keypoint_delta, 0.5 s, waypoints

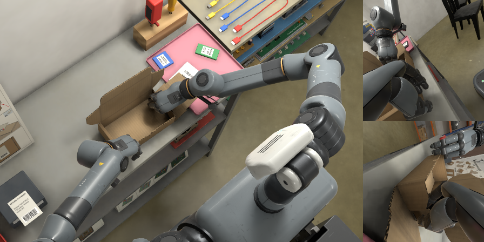R 88 1518 711, -37 82 44, -76 0 -65, 0, tips 14 41 123, 24 55 125, 6 53 124, -14 43 56. L -4 1500 500, 0 100 -1, -76 0 -65, 24, tips 16 -27 123, 25 -67 124, 6 -67 124, -13 -40 67. Camera 1544, 10 92 39, 99 -11 0

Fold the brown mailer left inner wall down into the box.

R500504501504501502498501496t506527488i499485494m500487493r500500500 L492508504496499498504499502t500500500i500500500m500499501r500500501
